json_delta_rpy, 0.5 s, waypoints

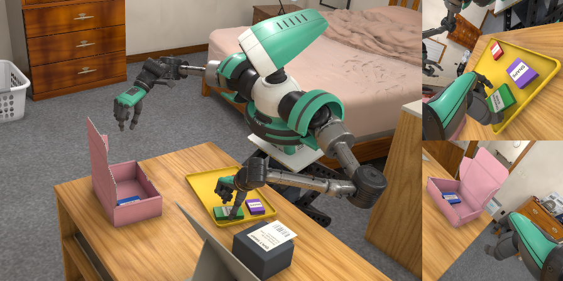R 588 -173 954, 22 10 -97, 93 29 24, 17, tips 15 24 125, 15 69 125, 6 43 74, -10 41 66, -21 39 60. L 464 243 844, 24 -10 -97, 40 91 0, 43, tips 15 -7 124, 15 -86 126, 6 -43 75, -10 -40 67, -21 -39 59. Base. Camera 1216 1119 1717, -53 -69 -49, -82 57 7

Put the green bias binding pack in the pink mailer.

{"right": {"position": {"x": 0.3, "y": 0.0, "z": -0.5}, "thumb": {"thumb_x": 0.3, "thumb_y": -0.5, "thumb_z": -0.5}, "index": {"index_x": -0.2, "index_y": 0.4, "index_z": 0.0}, "middle": {"middle_x": 0.1, "middle_y": 0.1, "middle_z": 0.1}, "ring": {"ring_x": -0.1, "ring_y": -0.6, "ring_z": -0.5}, "little": {"little_x": -0.1, "little_y": -0.3, "little_z": -0.2}}, "left": {"position": {"x": 2.1, "y": 5.1, "z": -0.2}, "rotation": {"roll": -0.5, "pitch": 0.3, "yaw": 0.0}, "grip": 0.43, "thumb": {"thumb_x": 0.0, "thumb_y": -1.4, "thumb_z": 1.0}, "index": {"index_x": 0.0, "index_y": -0.2, "index_z": 0.0}, "middle": {"middle_x": 0.0, "middle_y": 0.0, "middle_z": 0.1}, "ring": {"ring_x": 0.0, "ring_y": -0.1, "ring_z": 0.2}, "little": {"little_x": 0.2, "little_y": 0.0, "little_z": 0.0}}}
